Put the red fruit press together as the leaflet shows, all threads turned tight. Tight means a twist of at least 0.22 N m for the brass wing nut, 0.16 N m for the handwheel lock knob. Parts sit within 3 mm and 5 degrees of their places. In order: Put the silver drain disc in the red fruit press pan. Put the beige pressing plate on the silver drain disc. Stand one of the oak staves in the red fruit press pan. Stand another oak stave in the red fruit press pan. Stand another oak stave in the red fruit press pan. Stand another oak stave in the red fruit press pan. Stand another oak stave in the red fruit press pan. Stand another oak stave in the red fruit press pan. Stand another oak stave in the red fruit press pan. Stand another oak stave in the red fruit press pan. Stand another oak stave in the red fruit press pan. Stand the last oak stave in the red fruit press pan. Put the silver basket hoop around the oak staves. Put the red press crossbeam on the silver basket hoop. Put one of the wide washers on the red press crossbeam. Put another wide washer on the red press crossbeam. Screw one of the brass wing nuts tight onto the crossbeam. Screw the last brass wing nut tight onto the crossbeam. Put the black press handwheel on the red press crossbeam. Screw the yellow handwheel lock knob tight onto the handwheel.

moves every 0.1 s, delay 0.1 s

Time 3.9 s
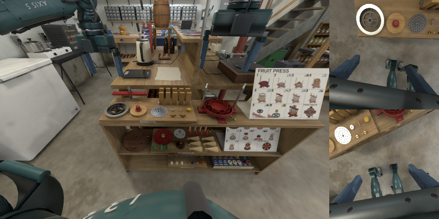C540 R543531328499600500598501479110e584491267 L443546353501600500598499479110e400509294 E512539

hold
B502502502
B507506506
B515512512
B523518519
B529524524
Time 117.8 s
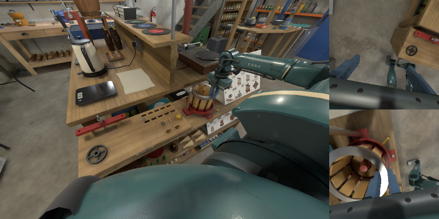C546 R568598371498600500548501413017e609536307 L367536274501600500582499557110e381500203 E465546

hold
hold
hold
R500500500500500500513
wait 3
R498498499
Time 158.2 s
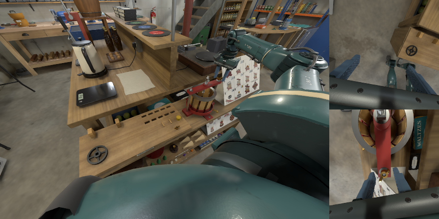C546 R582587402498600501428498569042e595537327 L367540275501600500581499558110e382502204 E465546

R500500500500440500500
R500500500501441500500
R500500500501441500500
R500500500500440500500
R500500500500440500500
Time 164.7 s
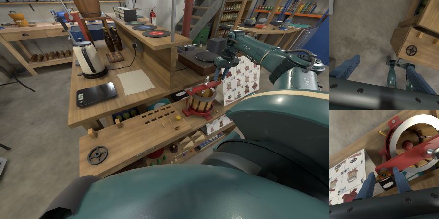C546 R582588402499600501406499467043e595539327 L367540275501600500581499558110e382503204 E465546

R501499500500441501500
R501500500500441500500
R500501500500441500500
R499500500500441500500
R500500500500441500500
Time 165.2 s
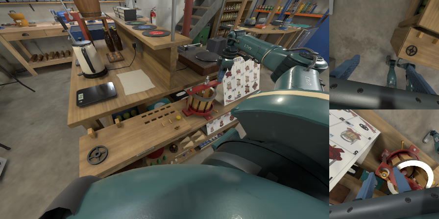C546 R582588402498600501488501401043e596538327 L367540275501600500581499558110e382502204 E465546

R500500500500445500460
R500500500500466500460
R500500500500488500460
R500500500500498500467
hold
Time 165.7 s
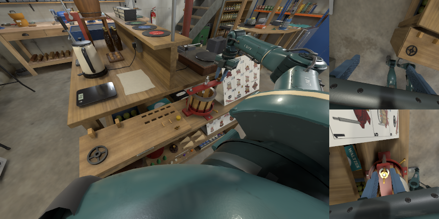C546 R582588402498600501559502419024e596538327 L367540275501600500581499558110e382502204 E465546

hold
R500500500500504500500
R500500500500525500500
R500500500500547500500
R500500500500557500500
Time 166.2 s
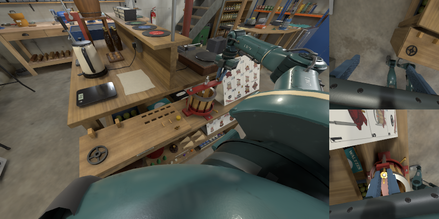C546 R582588402498600501546502411015e596538327 L367540275501600500581499558110e382502204 E465546

R500500500500559500500
R500500500500559500500
R500500500500559500500
R500500500500559500500e500497500 Le500501500
R500500500500560500500
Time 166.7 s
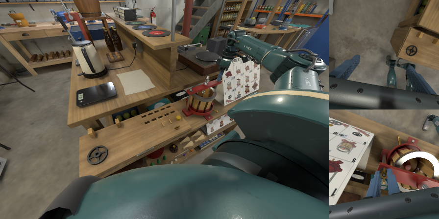C546 R582588402499600501442500418015e596538327 L367540275501600500581499558110e382502204 E465546

R500500500500560500500
R500500500500559500500
R500500500500559500500
R500500500500559500500
R500500500500559500500
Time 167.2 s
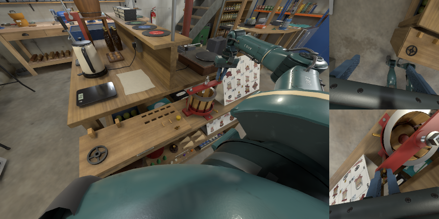C546 R582588402499600501401499516015e596538327 L367540275501600500581499558110e382502204 E465546

R500500500500559500500
R500500500500560500500
R500500500500560500500
R500500500500559500500e500497500 Le500500500
R500500500500559500500
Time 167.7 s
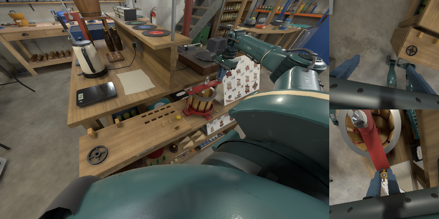C546 R582588402499600501471499596015e595538327 L367540275501600500581499558110e382502204 E465546

R500500500500559500500
R500500500500559500500
R500500500500559500500
R500500500500555500500
R500500500500535500500
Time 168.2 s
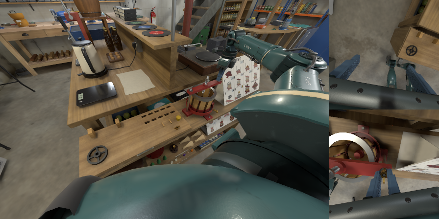C546 R582588402499600501573501568015e595538327 L367540275501600500581499558110e382502204 E465546

R500500500500513500500
hold
hold
R500500500500475500527
R500500500500450500500
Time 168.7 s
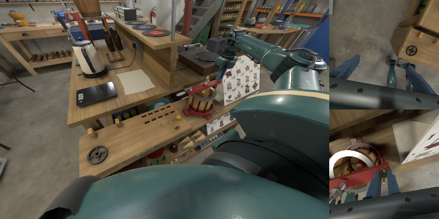C546 R582588402498600501591501542015e595538327 L367540275501600500581499558110e382502204 E465546

R500500500500441500500
R500500500500440500500
R500500500500440500500
R500500500500441500500
R500500500500441500500e501497500
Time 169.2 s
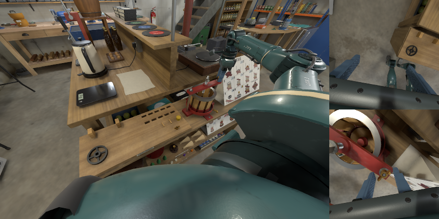C546 R582588402499600501509500600042e595538327 L367540275501600500581499558110e382502204 E465546

R500500500500440500500
R500500500500440500500
R500501500500441500500
R500500500500441501500
R500500500500440500500
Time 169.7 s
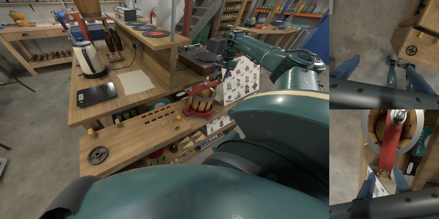C546 R582589402499600501414499552042e595538327 L367541275501600500581499558110e382502204 E465546

R500500500500440500500
R500500500500441500500
R500500500500441500500
R500500500500440500500
R500500500500440501500
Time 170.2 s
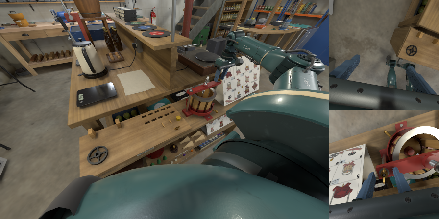C546 R582589402499600501416499445042e595539327 L367541275501600500581499558110e382502204 E465546

R500500500500441501500
R500500500500441500500
R500500500500440500500e501496500 Le501500500
R500500500500440500500
R501499500501441500500
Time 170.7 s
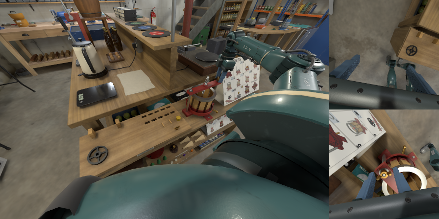C546 R582589402498600500513501401042e595538327 L367541275501600500581499558110e382502204 E465546

R500500500500441500500
R500500501500440500500
R500500501500440500500
R500500500500445500460
R500500499500466500460
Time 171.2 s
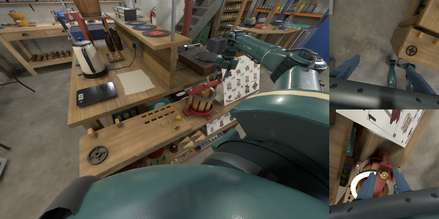C546 R582588402498600501595502469042e596538327 L367540275501600500581499558110e382502204 E465546

R500500500500487500460
hold
hold
R500500500500501500462
hold
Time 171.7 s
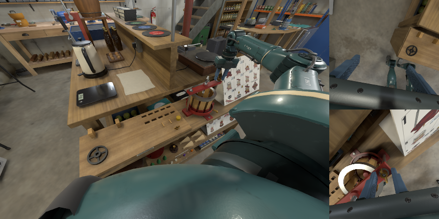C546 R582588402498600501600502500029e595538327 L367540275501600500581499558110e382502204 E465546

hold
hold
hold
R500500500500504500500
R500500500500525500500
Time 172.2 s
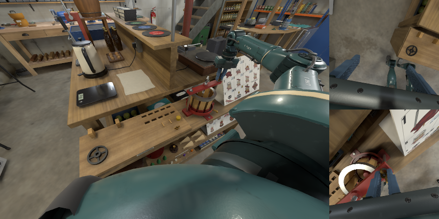C546 R582588402498600501600502499015e595538327 L367540275501600500581499558110e382502204 E465546

R500500500500547500500
R500500500500557500500
R500500500500559500500
R500500500500560500500
R500500500500560500500
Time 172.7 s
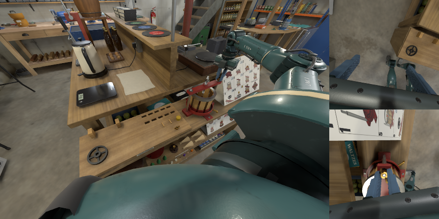C546 R582588402498600501560502420015e596538327 L367540275501600500581499558110e382502204 E465546

R500500500500560500500e500497500 Le501500500
R500500500499559500500 Le499504501
R500500500500559500500
R499500500500560500500
R499500501500560500500
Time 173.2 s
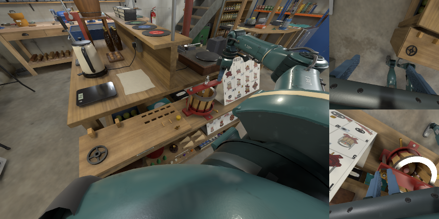C546 R582588402499600501454500411015e596537327 L367539275501600500581499558110e382502204 E465546

R500500501500560500500
R500500501500560500500
R500500501500560500500
R500500501500559500500
R500500501500559500500
